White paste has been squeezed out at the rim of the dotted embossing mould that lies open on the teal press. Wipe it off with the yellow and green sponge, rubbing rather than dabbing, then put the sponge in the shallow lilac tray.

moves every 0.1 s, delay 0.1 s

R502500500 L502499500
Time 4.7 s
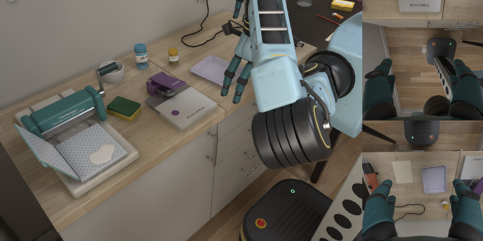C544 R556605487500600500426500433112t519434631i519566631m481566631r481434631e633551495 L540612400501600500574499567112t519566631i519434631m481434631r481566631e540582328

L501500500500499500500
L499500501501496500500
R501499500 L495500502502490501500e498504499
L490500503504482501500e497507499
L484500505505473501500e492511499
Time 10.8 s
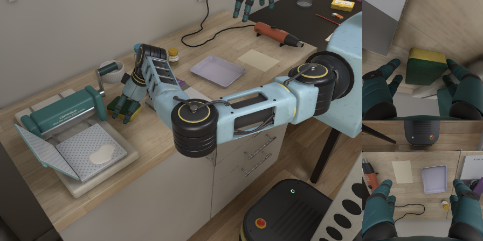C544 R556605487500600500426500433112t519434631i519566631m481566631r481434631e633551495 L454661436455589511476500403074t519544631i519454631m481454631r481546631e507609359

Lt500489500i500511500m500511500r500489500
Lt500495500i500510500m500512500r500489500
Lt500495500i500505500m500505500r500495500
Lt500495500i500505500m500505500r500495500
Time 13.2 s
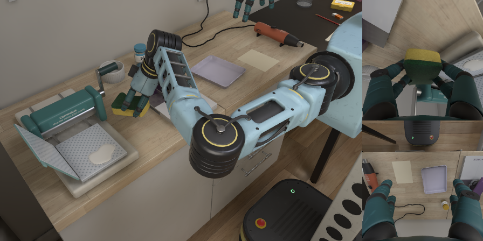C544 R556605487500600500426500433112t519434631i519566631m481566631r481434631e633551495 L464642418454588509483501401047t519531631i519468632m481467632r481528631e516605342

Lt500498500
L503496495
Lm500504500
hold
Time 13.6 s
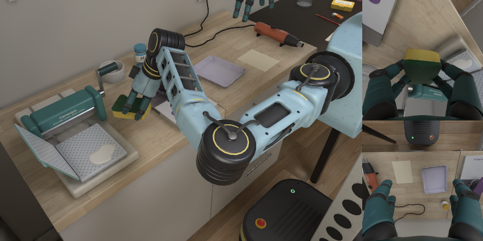C544 R556605487500600500426500433112t519434631i519566631m481566631r481434631e633551495 L466639412454589506486500401049t519531631i519467631m481466631r481529632e519605339

hold
L497499491501496500500t500496499i500505499m500505499r500497499
L493500481501492500500i500506499m500506499r500496499
L487500469502487500500
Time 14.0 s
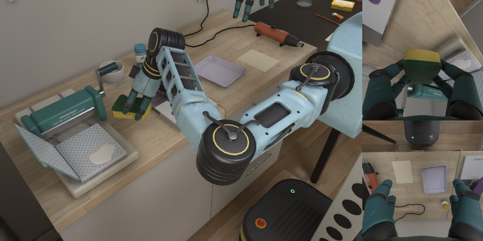C544 R556605487500600500426500433112t519434631i519566631m481566631r481434631e633551495 L466639412454589506487500401049t519531631i519467631m481465631r481529632e519605339

L483500460502483499500e510502489
L480499453502479499500e511504488
L478500448502477499500
L477504449502479499500i500505500r500497500
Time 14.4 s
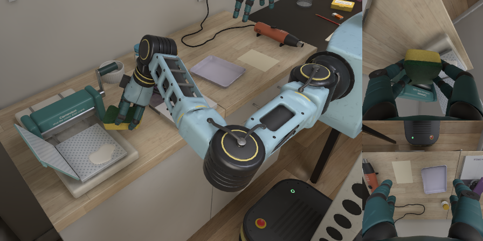C544 R556605487500600500426500433112t519434631i519566631m481566631r481434631e633551495 L460639401455589501503502400048t519531631i519467631m481466631r481528631e523605335

L478510453502482499500m500504500
L482516462501488500500
L486520472500493500500t500497500i500504499r500497499
L491518482
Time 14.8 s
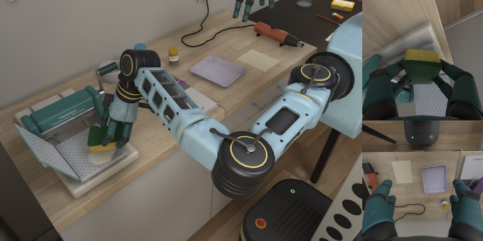C544 R556605487500600500426500433112t519434631i519566631m481566631r481434631e633551495 L453642386457590494523504403048t519531631i519467632m481466631r481528632e526606332

L494513489
L497508495i500506499m500506499r500496499
L500505497t500495499i500508499m500508499r500495499
Lt500494499r500494499
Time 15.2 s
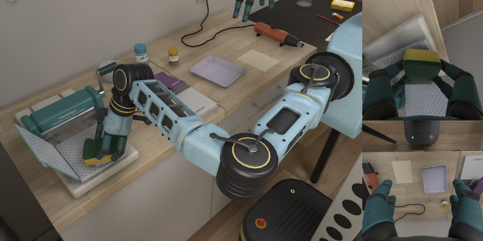C544 R556605487500600500426500433112t519434631i519566631m481566631r481434631e633551495 L450648381457590492526504403048t519531631i519467631m481466631r481528631e527605331

hold
Lt500496499i500506499m500506499r500496499
L501499500t500497500i500505500m500505500r500497500
Li500504500m500504500r500498500
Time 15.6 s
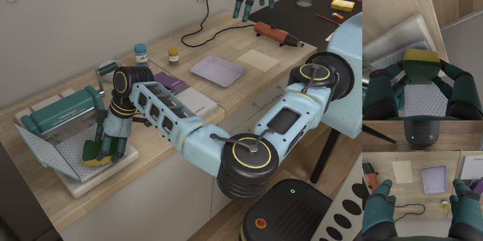C544 R556605487500600500426500433112t519434631i519566631m481566631r481434631e633551495 L450648381457590492526504403046t519530631i519468631m481467631r481527631e528605331

hold
Lt500497500m500504500r500498500
Li500504499
Lm500504499
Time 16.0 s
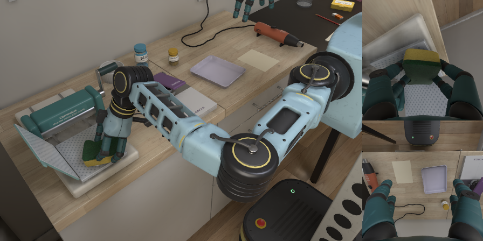C544 R556605487500600500426500433112t519434631i519566631m481566631r481434631e633551495 L450648381457590492526504403048t519531631i519467631m481466632r481528631e527605331

Lr500498499
Lm500504499
Li500504500
Li500505500
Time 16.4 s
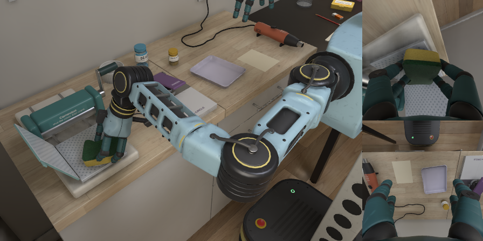C544 R556605487500600500426500433112t519434631i519566631m481566631r481434631e633551495 L450648381457590492526504403048t519531631i519466631m481466631r481529631e527605331

Lm500506499r500496499
Lt500495499i500507499m500507499r500495499
hold
L499499498
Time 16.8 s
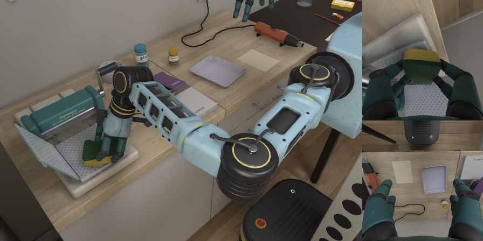C544 R556605487500600500426500433112t519434631i519566631m481566631r481434631e633551495 L450648381457590492526504403048t519531631i519467631m481466631r481528631e527605331

L496499496501500500500t500497500m500505500r500496500
L494500497i500505500m500504500r500497500
L493500499i500504500
L495500504500500500500r500498500
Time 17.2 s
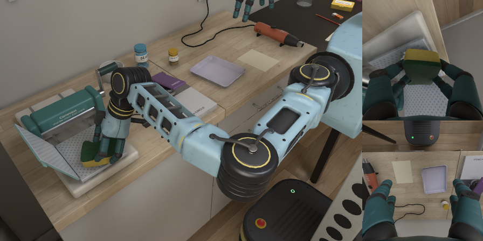C544 R556605487500600500426500433112t519434631i519566631m481566631r481434631e633551495 L448648380457590493526505404048t519531631i519467631m481466631r481528631e527605332

L498500508
L503499510m500504500
L507499511500500500500
L510499508t500497499i500504499
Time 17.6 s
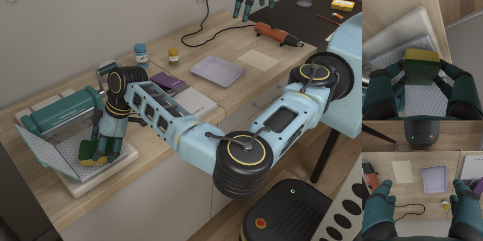C544 R556605487500600500426500433112t519434631i519566631m481566631r481434631e633551495 L447649382457590493526504404048t519531632i519467632m481466631r481529631e526605333

L512500505
L510500499500500499500
L507500494t499495499i500507499m500507499r500495499
L501500490t499493499i500510498m500510498r500492498
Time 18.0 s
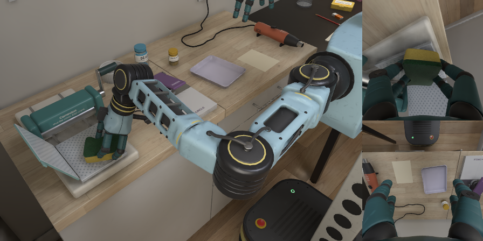C544 R556605487500600500426500433112t519434631i519566631m481566631r481434631e633551495 L450649384457590493526504403049t519531631i519466631m481465632r481529631e526605333

L496500488501500499500
L492500489501500498500t500495500i500508499m500508499r500494499
L489500492t500497500i500506500m500506500r500497500
L490500499500500498500i500505500m500505500r500498500
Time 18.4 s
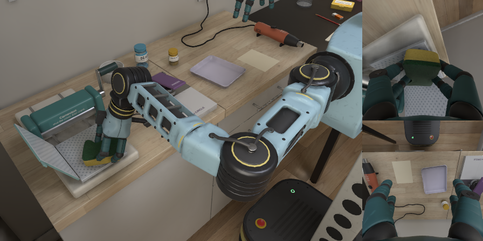C544 R556605487500600500426500433112t519434631i519566631m481566631r481434631e633551495 L449649381459591493526505404044t518529631i519469631m481468631r481526631e527605332

L491500505t500498500i500504500m500504500r500498500
L496500510500500498500r500498500
L502500514i500504500m500504500r500498500
L508500514500500498500m500503500r500498500
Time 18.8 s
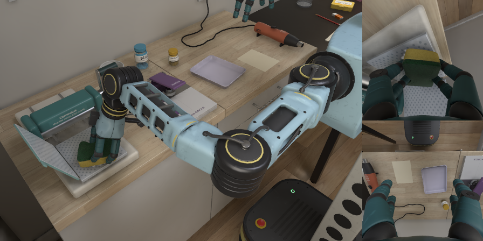C544 R556605487500600500426500433112t519434631i519566631m481566631r481434631e633551495 L446649382461592493526504404047t518531631i519468631m481467631r481528631e524605334

L513500512i500504499
L514500506500500498500i500504499
L513500499m500504499r500498499
L509500492500500498500
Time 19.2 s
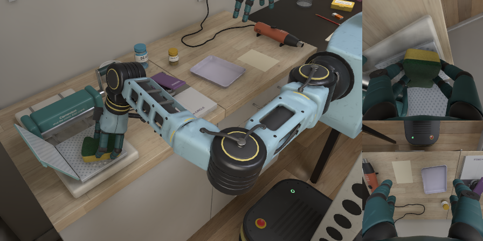C544 R556605487500600500426500433112t519434631i519566631m481566631r481434631e633551495 L449649385462592493526503404048t518531632i519467631m481466632r481528631e524605335

L503500486500500498500
L496500484500500498500r500498500
L490500485500500498500r500497500
L486500491500500498500m500506500
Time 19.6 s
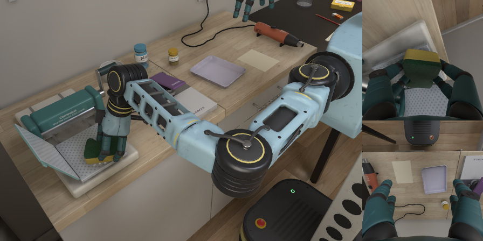C544 R556605487500600500426500433112t519434631i519566631m481566631r481434631e633551495 L450649382464593493526503403048t518531632i519466631m481465631r481529631e525605333

L485501498500500498500
L488501506500500498500i500506499
L493501513500500498500
L500501517
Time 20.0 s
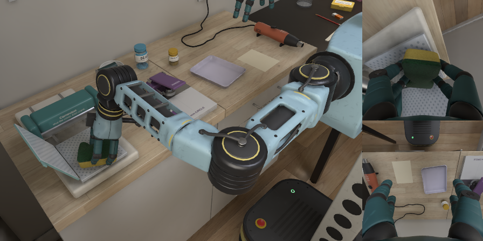C544 R556605487500600500426500433112t519434631i519566631m481566631r481434631e633551495 L446650380466594493526502404048t518531632i519467631m481465631r481529631e523605335

L507500519500500498500i500504500
L514500515
L518500509
L517501499500500498500r500497500
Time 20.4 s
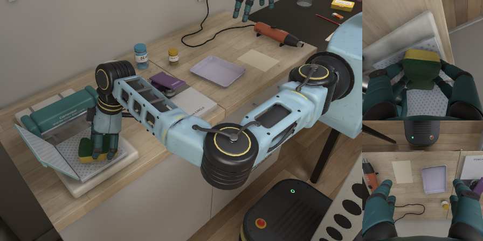C544 R556605487500600500426500433112t519434631i519566631m481566631r481434631e633551495 L447650386468595493526502404048t518531632i519467631m481466632r481529631e521605337

L514501491
L506501484500500497500m500504499e506503493
L497501481m500505499
L489501482500500497500i500505499r500497499
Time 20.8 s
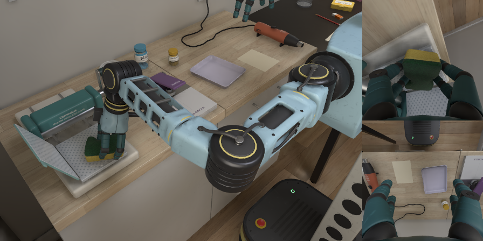C544 R556605487500600500426500433112t519434631i519566631m481566631r481434631e633551495 L450650383470595493526501403048t518531632i519466631m481464631r481529631e523606335

L483501487t500496499i500506499m500507499r500496499
L482501497500500498500
R501500500 L483501506
L490501515
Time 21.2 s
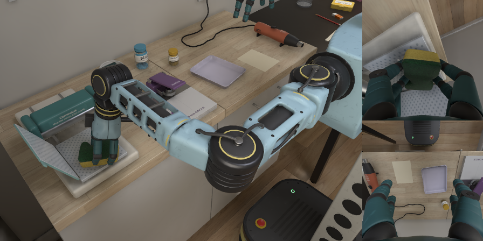C544 R556605487500600500426500433112t519434631i519566631m481566631r481434631e633551495 L446650380473596493526501403047t518530631i519467631m481465631r481528631e520606338

L498501520t500497500r500497500
L508501520m500505500
L516501517i500504500
L520500509
